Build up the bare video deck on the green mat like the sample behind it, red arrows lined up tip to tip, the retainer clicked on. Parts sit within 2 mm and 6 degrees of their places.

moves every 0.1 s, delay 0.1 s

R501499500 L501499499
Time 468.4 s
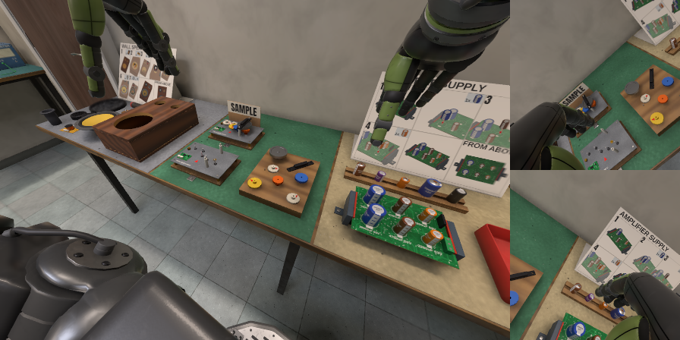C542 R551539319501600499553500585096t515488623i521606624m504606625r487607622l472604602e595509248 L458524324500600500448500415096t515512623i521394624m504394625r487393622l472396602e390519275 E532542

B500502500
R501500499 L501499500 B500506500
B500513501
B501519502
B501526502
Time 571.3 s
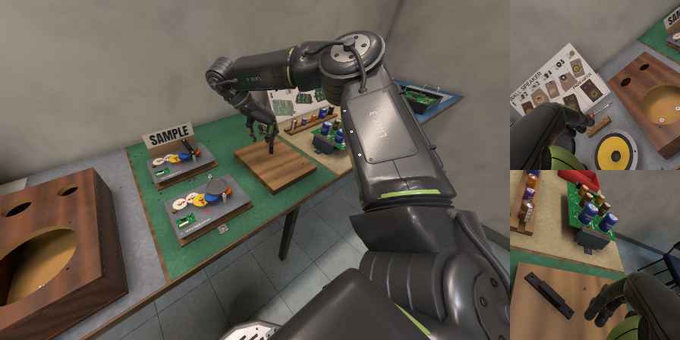C542 R509589387501600499600499503023t516528623i524565625m506566624r490540565l479539559e540529338 L397524230500600500556500417096t515512623i521394624m504394625r487393622l472396602e413519148 E467542

R523512533501510500500i500503501r500500501
R514513521501506500500
R506511510
R502506503
hold
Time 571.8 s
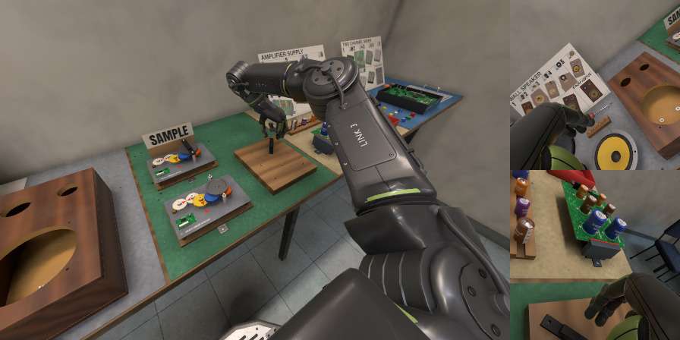C542 R517595398500600500600500493028t515525624i524568626m506568625r490540566l479539559e537536340 L397524230500600500556500417096t515512623i521394624m504394625r487393622l472396602e413519148 E467542

hold
hold
R500506500500501500500
R500513500e496503501
R499515500500501500500e497505501
R500512500e499506502
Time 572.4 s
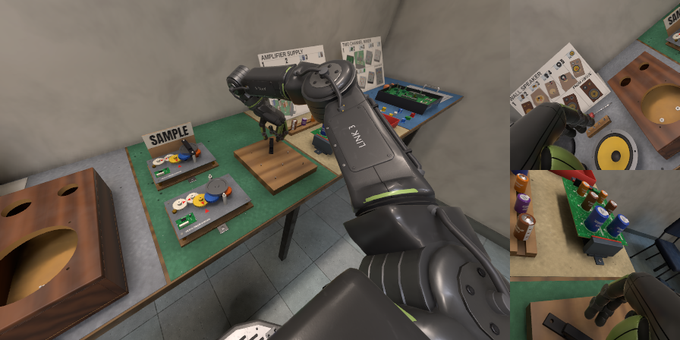C542 R516599398501600500600499492028t515525624i524568626m506568625r490540566l479539559e536538340 L397524230500600500556500417096t515512623i521394624m504394625r487393622l472396602e413519148 E467542

R501509500e501506502
R501505500e502505501
hold
R500500499
Rt500505500i500495500m500496500
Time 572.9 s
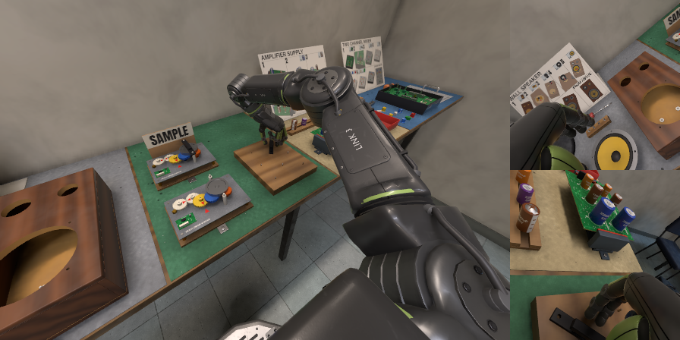C542 R516602398501600500600499492028t515525624i524568626m506568625r490540566l479539559e536539341 L397524230500600500556500417096t515512623i521394624m504394625r487393622l472396602e413519148 E467542

hold
Rt500505500i500494500m500496500
Rt500504500i500494500m500496500
Rt500504500i500494500m500496500
Rt500504500i500495499m500496500
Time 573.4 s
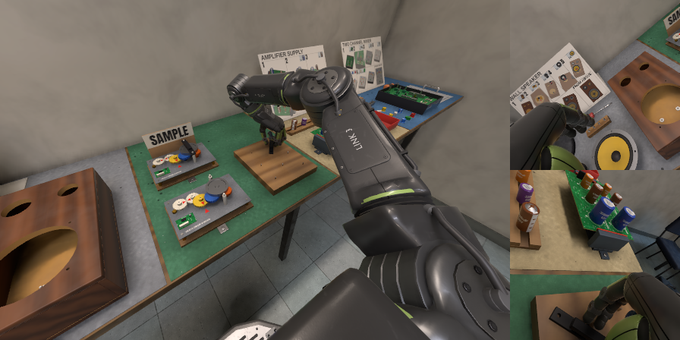C542 R516602398501600500600499492015t515531624i524560626m506562625r490540566l479539559e536539341 L397524230500600500556500417096t515512623i521394624m504394625r487393622l472396602e413519148 E467542

Rt500504500m500496500
Rt500499500i500499500m500496500
Rt500503499i499498500m500500499
Rt501508498i499496499m500499499r500500498l500501498
Rt501513496i499494498m500498498r500500497l500500497
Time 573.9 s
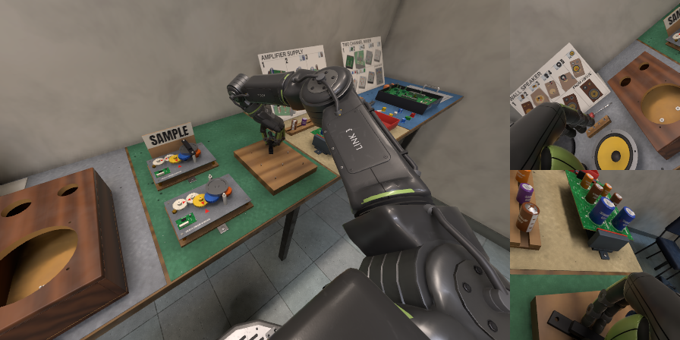C542 R516602398501600500600499492010t515533624i524557626m506559625r490540566l479539559e536539341 L397524230500600500556500417096t515512623i521394624m504394625r487393622l472396602e413519148 E467542

Rt501511497m500496499r500500497
R501499500i499493498m499495498r500500497l501500498
R501497500r500500497l501501498
R501493500t501510497r500500497l501501498
R501487500r500500497l500500498
